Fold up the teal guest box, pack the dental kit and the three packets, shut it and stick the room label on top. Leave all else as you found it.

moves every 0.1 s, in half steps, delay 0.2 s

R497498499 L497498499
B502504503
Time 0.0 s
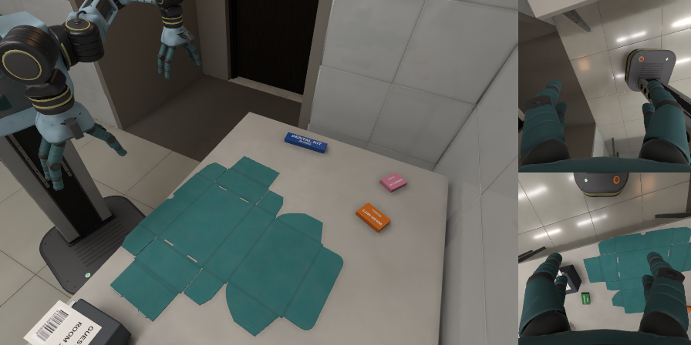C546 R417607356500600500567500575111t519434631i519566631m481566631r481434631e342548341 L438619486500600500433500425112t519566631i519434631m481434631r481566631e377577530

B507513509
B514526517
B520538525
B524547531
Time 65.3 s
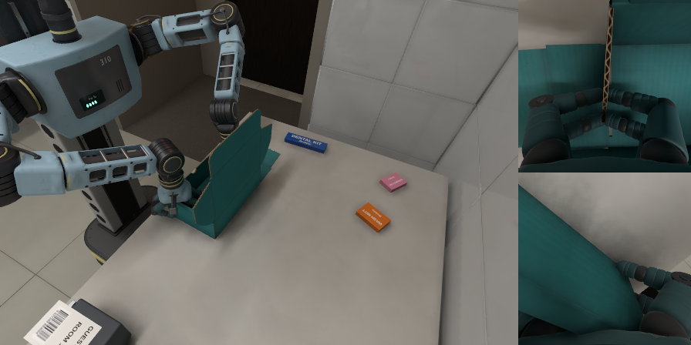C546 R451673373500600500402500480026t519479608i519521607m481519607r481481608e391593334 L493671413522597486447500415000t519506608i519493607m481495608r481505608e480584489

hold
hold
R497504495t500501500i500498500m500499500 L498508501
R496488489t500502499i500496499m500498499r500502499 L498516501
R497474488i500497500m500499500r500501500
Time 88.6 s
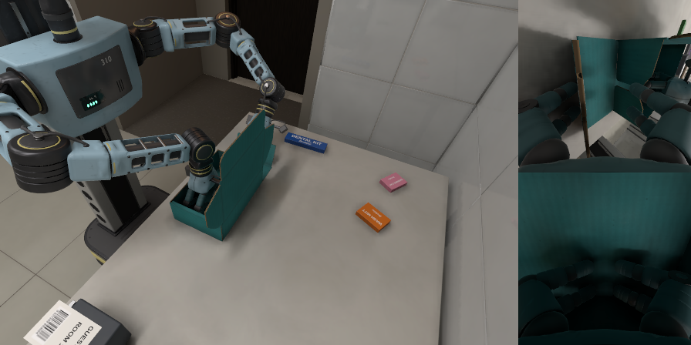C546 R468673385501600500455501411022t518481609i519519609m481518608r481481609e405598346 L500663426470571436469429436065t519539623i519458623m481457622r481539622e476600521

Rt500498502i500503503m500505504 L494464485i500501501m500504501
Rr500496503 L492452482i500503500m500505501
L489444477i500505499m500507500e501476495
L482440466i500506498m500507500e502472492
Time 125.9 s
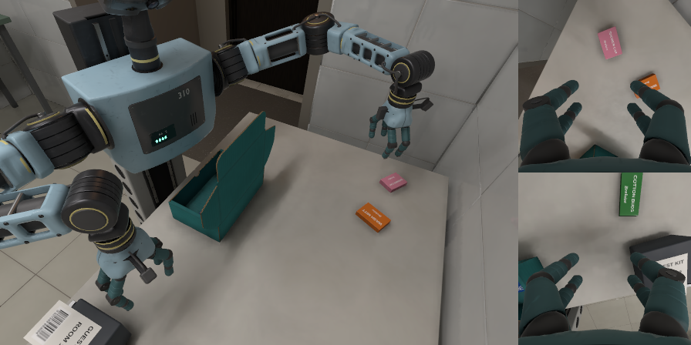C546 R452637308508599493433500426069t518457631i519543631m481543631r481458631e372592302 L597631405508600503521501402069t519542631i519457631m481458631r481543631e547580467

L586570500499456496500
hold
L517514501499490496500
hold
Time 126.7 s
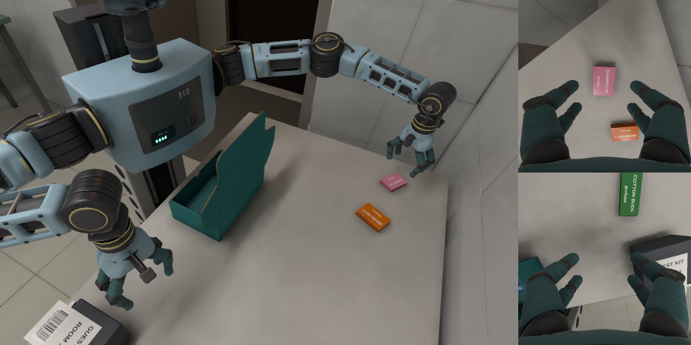C546 R452637308508599493433500426069t518457631i519543631m481543631r481458631e372592302 L616647405508599506552501414069t519542631i519457631m481458631r481543631e551588449

L500534503499504499500
L501570504499508499500
L500596506499508499500
L500598506499506499500
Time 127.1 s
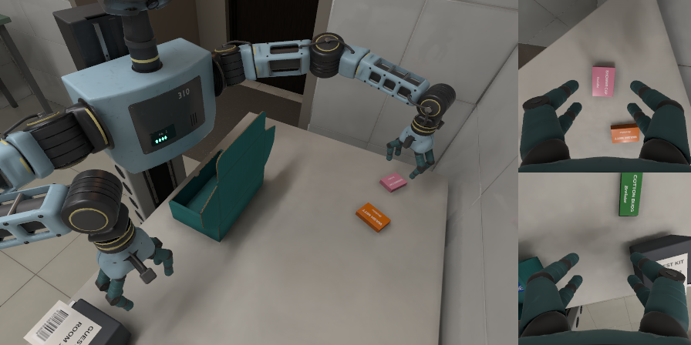C546 R452637308508599493433500426069t518457631i519543631m481543631r481458631e372592302 L616649405509599505551500414069t519542631i519457631m481458631r481543631e551588449

L498580504
L497556503
L499532501
hold
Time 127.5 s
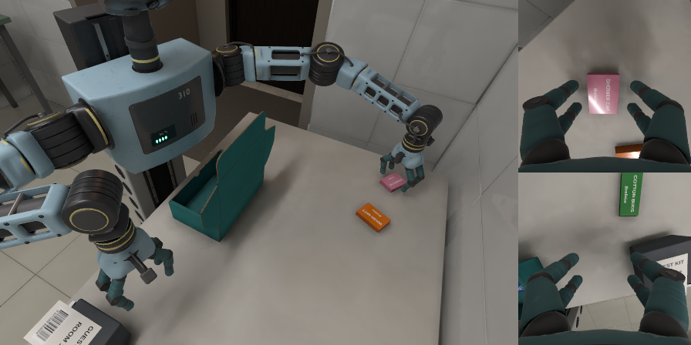C546 R452637308508599493433500426069t518457631i519543631m481543631r481458631e372592302 L616665405509599505548500412069t519542631i519457631m481458631r481543631e551594449

L499504501
Lt500494500i500507500m500506500r500493500
Lt500488500i500513500m500512500r500487500
Lt500488500m500512500
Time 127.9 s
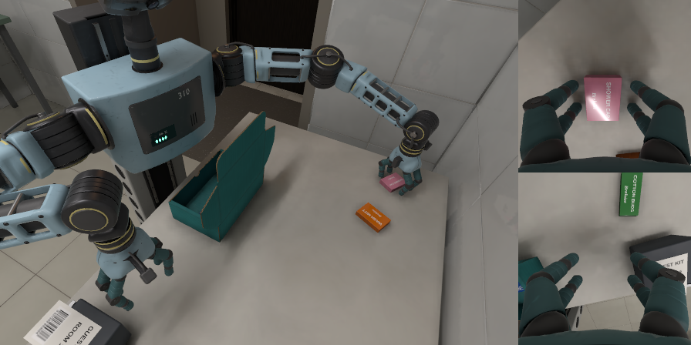C546 R452637308508599493433500426069t518457631i519543631m481543631r481458631e372592302 L616668405510599505548499412069t519542631i519457631m481458631r481543631e551596448

Lt500488500i500512500m500512500r500488500
Lt500497500i500504500m500504500r500496500
Lt500492499i500513498m500513498r500487498
Lt500486496i500523494m500523494r500478494
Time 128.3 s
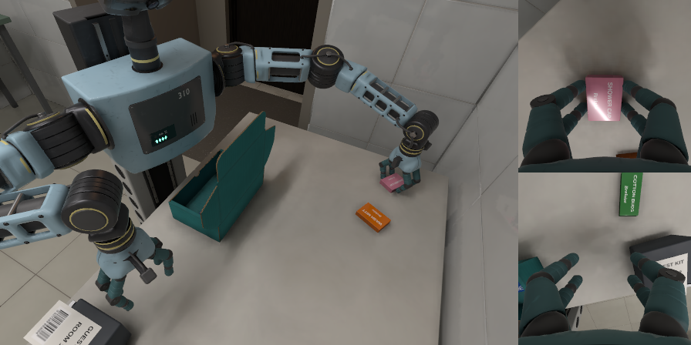C546 R452637308508599493433500426069t518457631i519543631m481543631r481458631e372592302 L616668405510599504548499412047t519531631i519468631m481468631r481531631e551596449

Lt500483495i500527492m500527492r500474492
hold
hold
L499470501
L499438501i500526492
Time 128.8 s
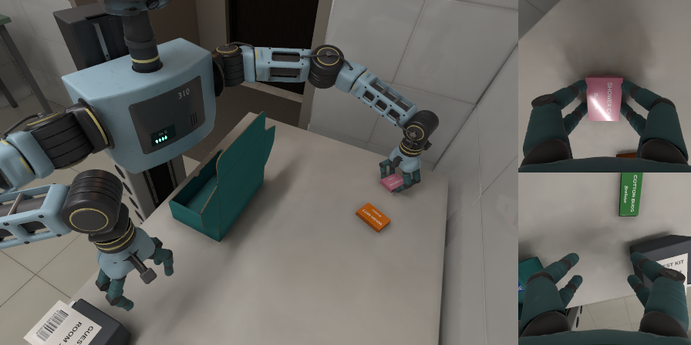C546 R452637308508599493433500426069t518457631i519543631m481543631r481458631e372592302 L616668405510599504548499412043t519529630i519470631m481470631r481529631e551596449

L496396501
L491370502e494444508
L473368509
L448386515
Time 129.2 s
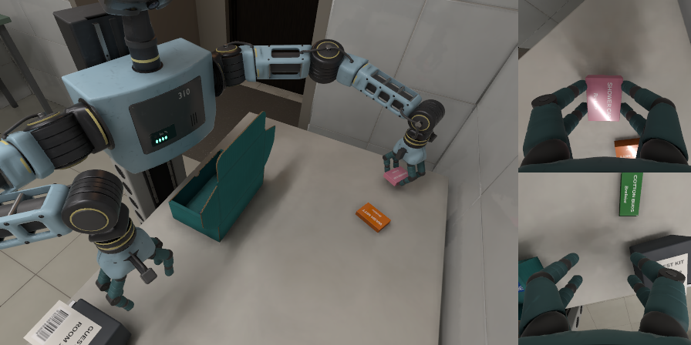C546 R452637308508599493433500426069t518457631i519543631m481543631r481458631e372592302 L616657405510599504548499412043t519529630i519470631m481470631r481529631e551593450

L412420526501500501500
L381450536
L357474541
L345486544
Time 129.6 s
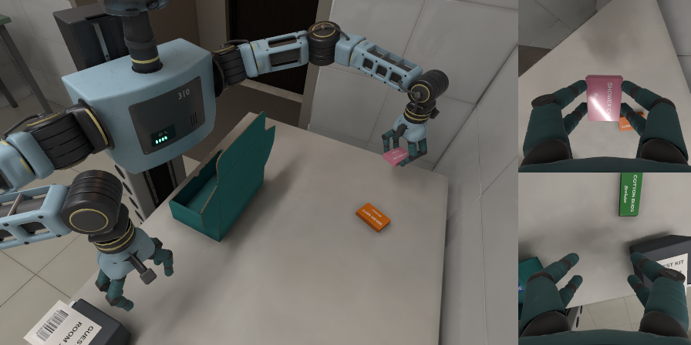C546 R452637308508599493433500426069t518457631i519543631m481543631r481458631e372592302 L607640408510599504548499412043t519529630i519470631m481470631r481529631e549584459

L339490544
L347492542
L388494532
L435498518
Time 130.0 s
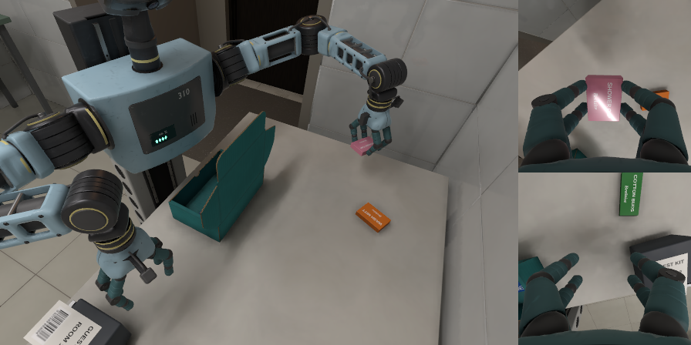C546 R452637308508599493433500426069t518457631i519543631m481543631r481458631e372592302 L586637414511599504548498412043t519529630i519470631m481470631r481529631e544586479

hold
hold
hold
hold
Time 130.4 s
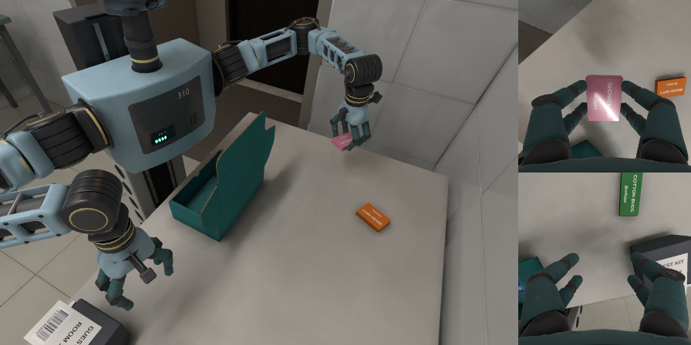C546 R452637308508599493433500426069t518457631i519543631m481543631r481458631e372592302 L572637418510599504548499412043t519529630i519470631m481470631r481529631e540590486

hold
B499500500
B492498500
B478494500
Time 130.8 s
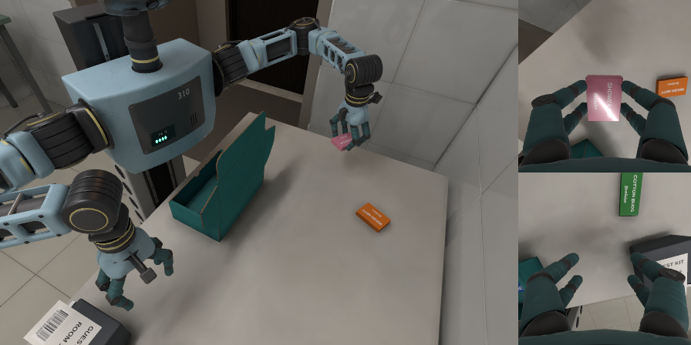C546 R452637308508599493433500426069t518457631i519543631m481543631r481458631e372592302 L572637418509599505548500412043t519529630i519470631m481470631r481529631e540590486

B464490500
B453487500
B448486501
B448486501
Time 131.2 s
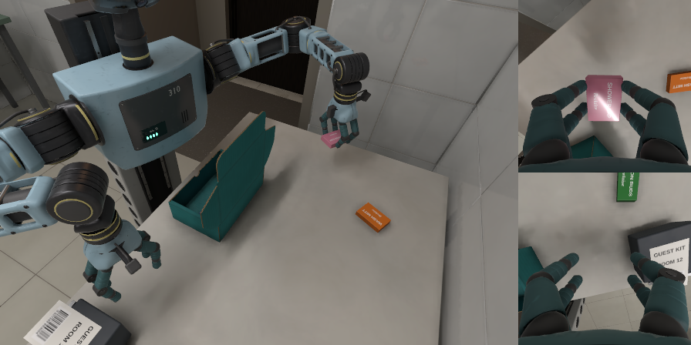C546 R442637313507599493433500426069t518457631i519543631m481543631r481458631e364592306 L562637423509599505548500412043t519529630i519470631m481470631r481529631e532590491

B453487500
B463490500
B477494500
L504502499
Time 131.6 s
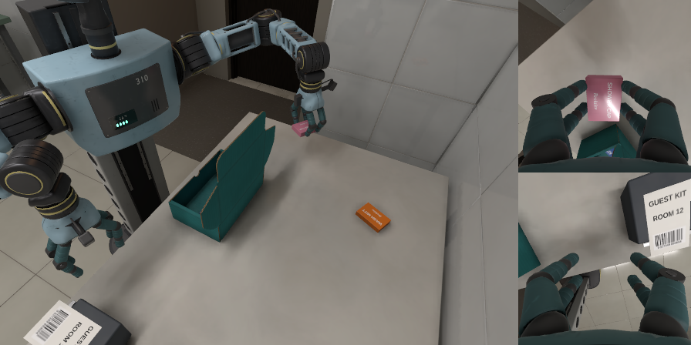C546 R421637323508599493433500426069t518457631i519543631m481543631r481458631e344592316 L542636433509599505548500412043t519529630i519470631m481470631r481529631e512590501

hold
hold
hold
hold
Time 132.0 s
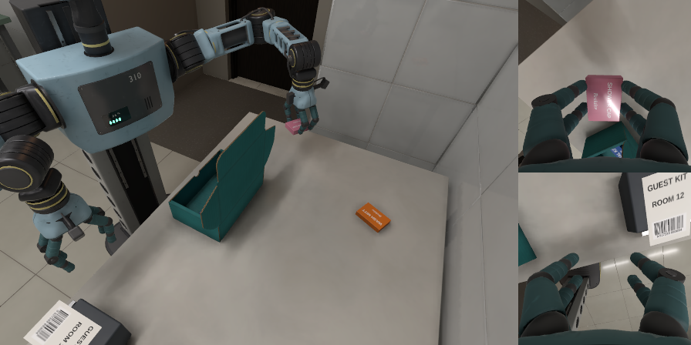C546 R419637325508599493433500426069t518457631i519543631m481543631r481458631e339592319 L539637435509599505548500412043t519529630i519470631m481470631r481529631e507589504

hold
hold
hold
L474462510500528500500
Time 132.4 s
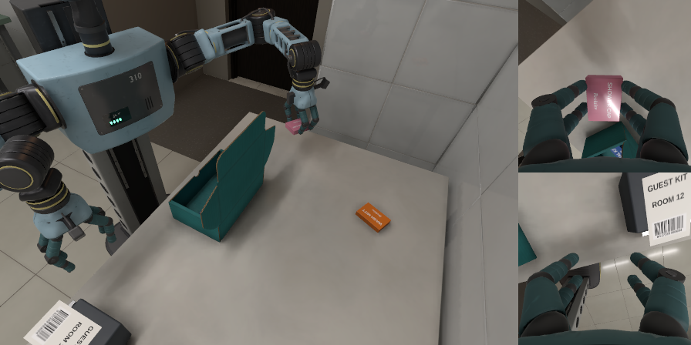C546 R418637325508599493433500426069t518457631i519543631m481543631r481458631e339592319 L539636435509599505548500412043t519529630i519470631m481470631r481529631e507590504

L448424520500558500500
L429394529500578500500
L424388529500588500500
L418402517501590501500
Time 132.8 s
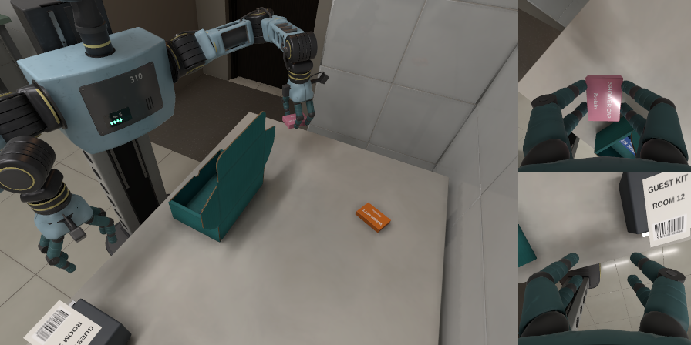C546 R419637325508599493433500426069t518457631i519543631m481543631r481458631e339592319 L534630436510599503531499405043t519529630i519470631m481470631r481529631e506590506

L414422500501590501500
L402454473501590501500
L392484450501592501500
L386504434501592501500e513456467
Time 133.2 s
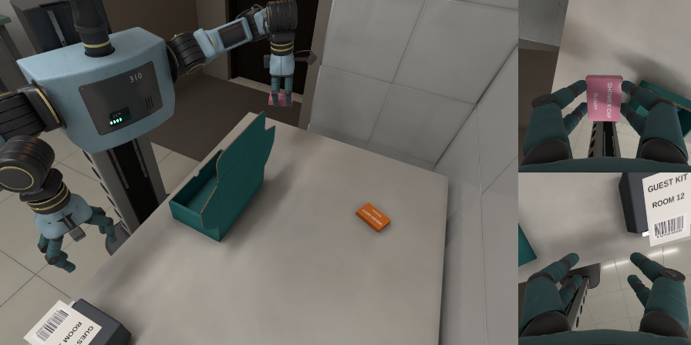C546 R419637325508599493433500426069t518457631i519543631m481543631r481458631e339592319 L521615438511599497482499402043t519529630i519470631m481470631r481529631e503590509

L383514425501592501500
L382518424501590501500
L382520424500590503500
L383520422500592503500
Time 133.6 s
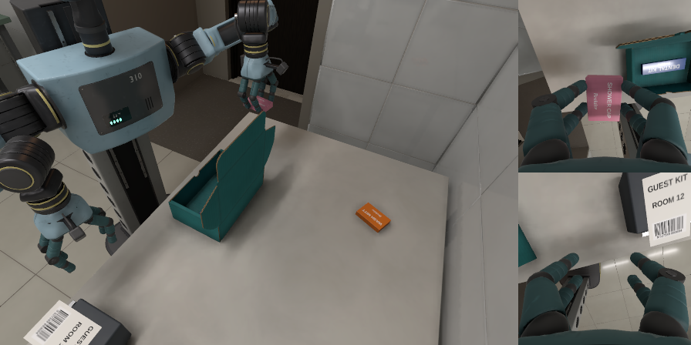C546 R419637325508599493433500426069t518457631i519543631m481543631r481458631e339592319 L505614429509599494441501420043t519529630i519470631m481470631r481529631e505584504

L389524422498592504500
L412540424498592504500e518464413
L443558425498592504500t500486497e520484417
L479582427497592503500e522508426
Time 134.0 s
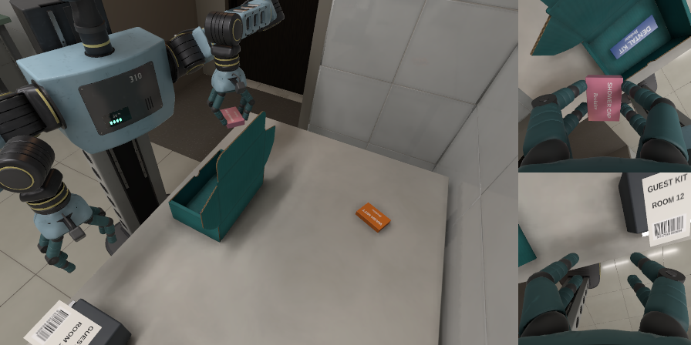C546 R418637325508599493433500426069t518457631i519543631m481543631r481458631e339592319 L485618414505600491406501465043t519529630i519470631m481470631r481529631e509575492

L509600427497592503500
L526610428497590503500
L531610434499586501500
L522580453497562500500
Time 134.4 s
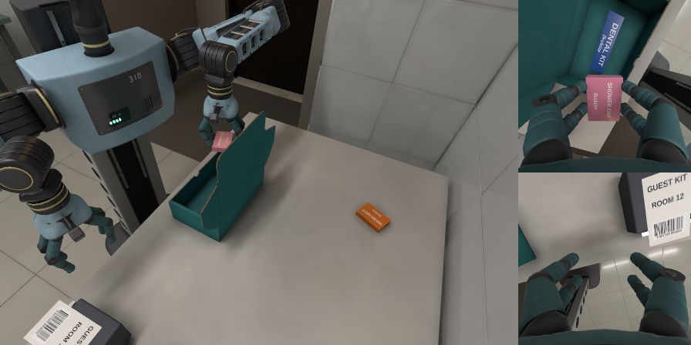C546 R418637325508599493433500426069t518457631i519543631m481543631r481458631e339592319 L481632402498600491401500516043t519529630i519470631m481470631r481529631e512574478

L513544475
L503516492496514498500
hold
hold
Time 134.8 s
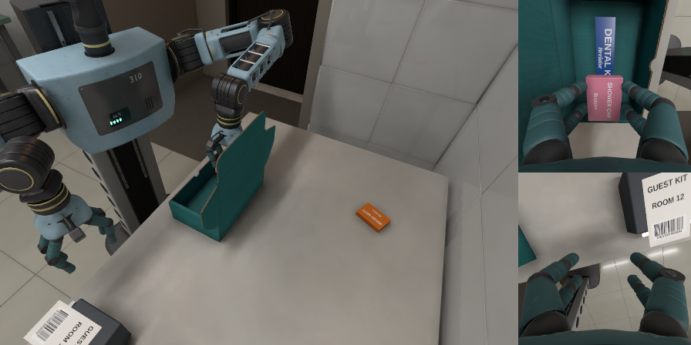C546 R419637325508599493433500426069t518457631i519543631m481543631r481458631e339592319 L485643394495600492411499546043t519529630i519470631m481470631r481529631e515580470

hold
L500532500
L500564500e505520487
L499586501e506526483
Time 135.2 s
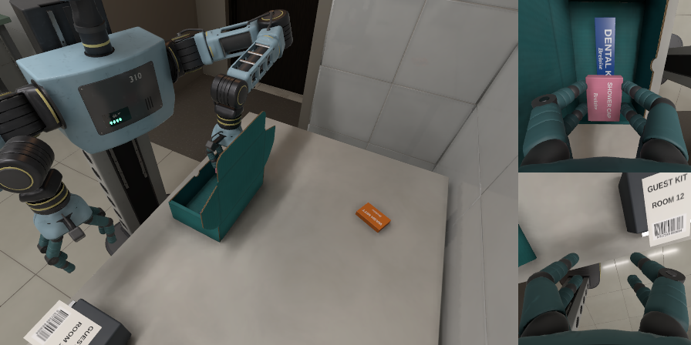C546 R418637325508599493433500426069t518457631i519543631m481543631r481458631e339592319 L485644394495599491412500548043t519529630i519470631m481470631r481529631e516580470

L499586501
L497570503
L498552504t500489497i500520494m500520494r500482495
L498530504t500496500i500507499m500507499r500494499
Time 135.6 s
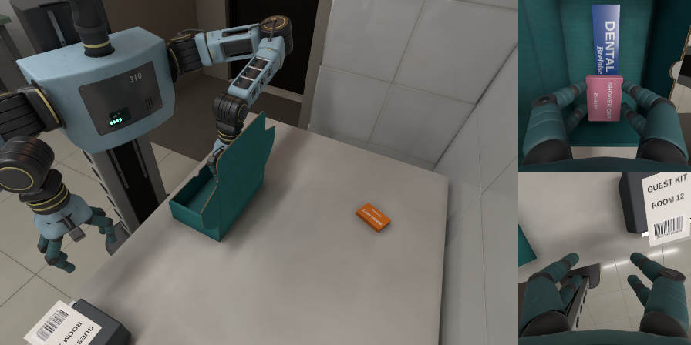C546 R418637325508599493433500426069t518457631i519543631m481543631r481458631e339592319 L485657394495599491412500548043t519529630i519470631m481470631r481529631e516584467

Lt500501500i500499500m500499500r500501500
Lt500503500i500497500m500497500r500503500
Lt500505500i500495500m500495500r500504500
Lt500506500i500495500m500495500r500506500
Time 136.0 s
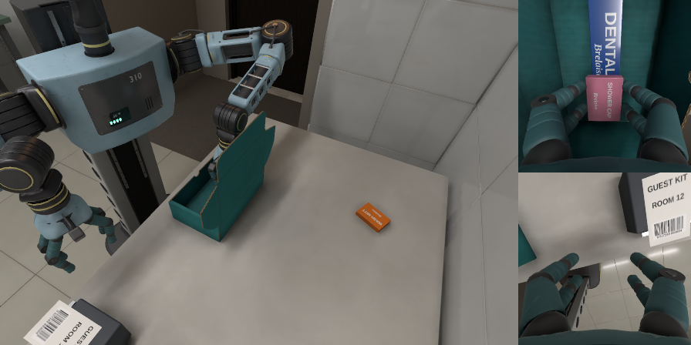C546 R418637325508599493433500426069t518457631i519543631m481543631r481458631e339592319 L485662394495599491412500548046t519531631i519468631m481468631r481531631e517587466

hold
Lt500502500i500498500m500498500r500503500
hold
hold
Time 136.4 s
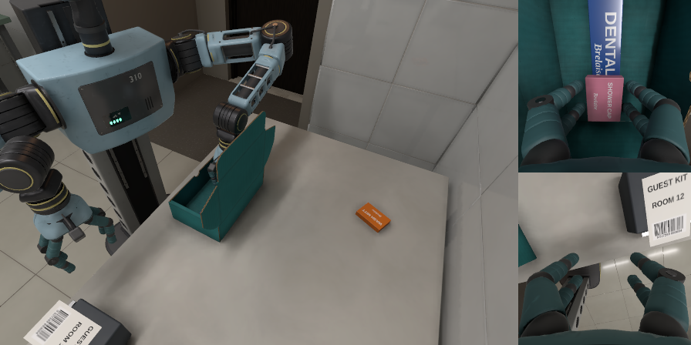C546 R418637325508599493433500426069t518457631i519543631m481543631r481458631e339592319 L485663394495599491412500548056t519536631i519464631m481464631r481535631e517587466

L500450500
L500402503t500506500i500494500m500494500r500506500
L501368516500494500500r500507500
L500364535500486500500e483452550
L500370562500472500500r500503500
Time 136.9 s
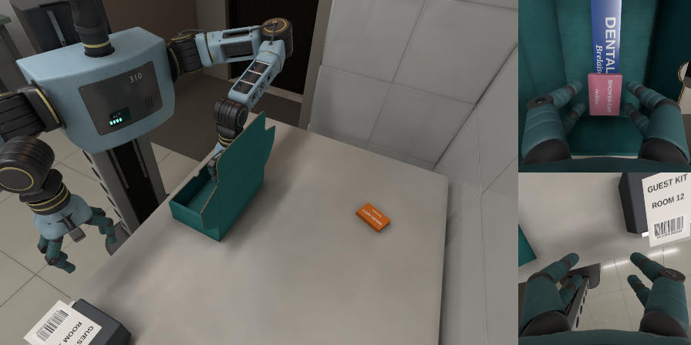C546 R419637325508599493433500426069t518457631i519543631m481543631r481458631e339592319 L485656394495599491412500548058t519537631i519463631m481463631r481537631e517585468

L500380586501462501500
L499386600501454501500
L499388609501452501500
L500390610503450500500
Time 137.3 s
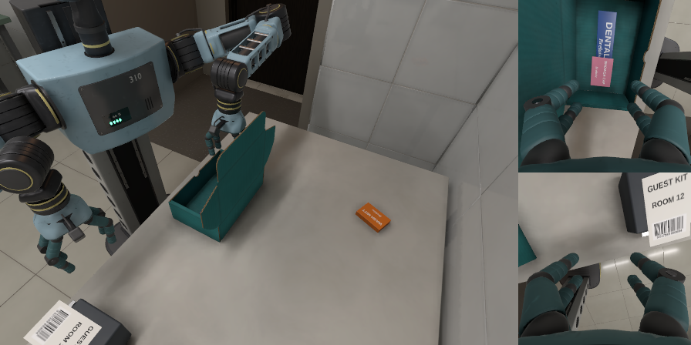C546 R418637325508599493433500426069t518457631i519543631m481543631r481458631e339592319 L485637400496599489408501539068t519542631i519458631m481458631r481542631e514578479

L500392610503450500500
L506400605504450502500
L515416597504450502500
L545458573504450502500
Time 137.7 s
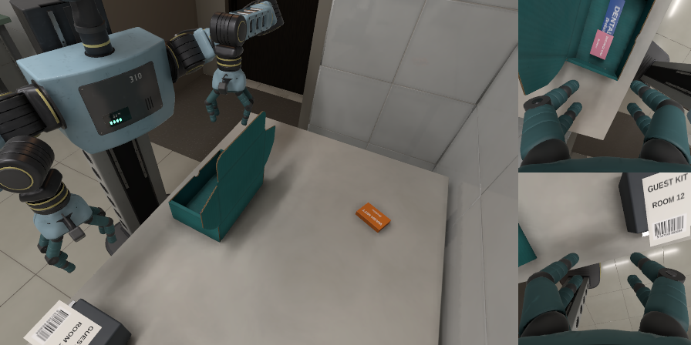C546 R418637325508599493433500426069t518457631i519543631m481543631r481458631e339592319 L486617419499599488400500509069t519542631i519458631m481458631r481543631e508579497

L574504549503450500500
L602542526503450500500
L618566514503450500500
L626578510501450499500
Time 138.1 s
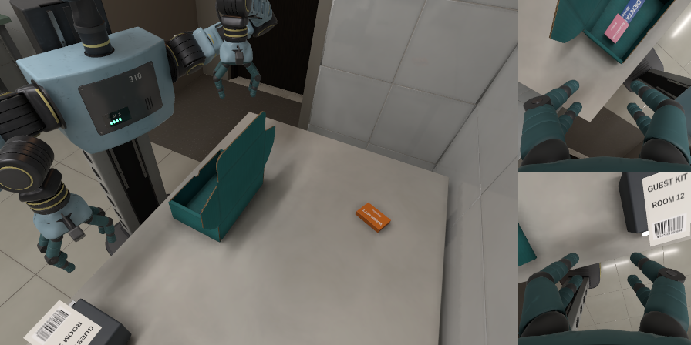C546 R418637325508599493433500426069t518457631i519543631m481543631r481458631e339592319 L491608432501599489402499481069t519542631i519458631m481458631r481543631e504585506

L628582508503450497500
L628584508502450496500
L628584508502450496500
L630584509500448494500
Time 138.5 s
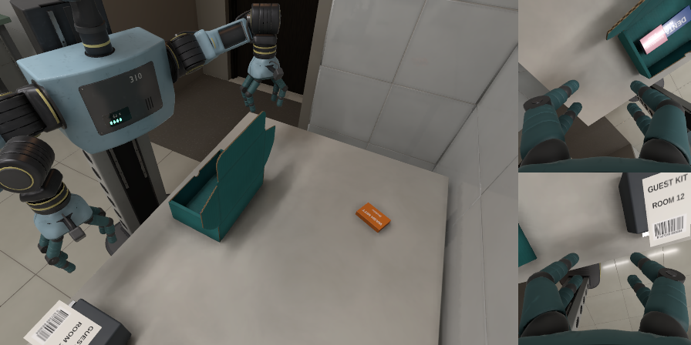C546 R419637325508599493433500426069t518457631i519543631m481543631r481458631e339592319 L509618433503599490409498458069t519542631i519458631m481458631r481543631e503592510

L623580507500452494500
L590558507500466494500
L548532505500480497500
hold
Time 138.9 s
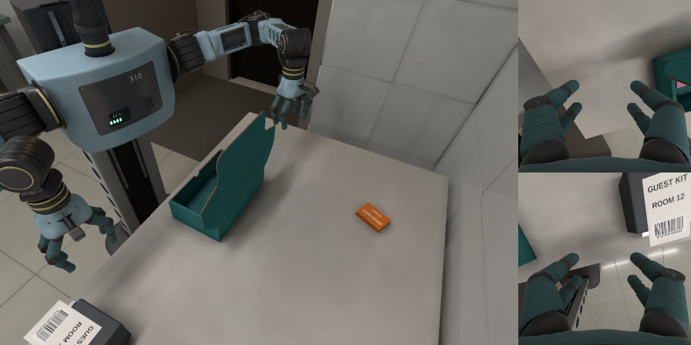C546 R419637325508599493433500426069t518457631i519543631m481543631r481458631e339592319 L532633434506600492427499432069t519542631i519458631m481458631r481543631e504594509

L504502502
hold
hold
B504502500
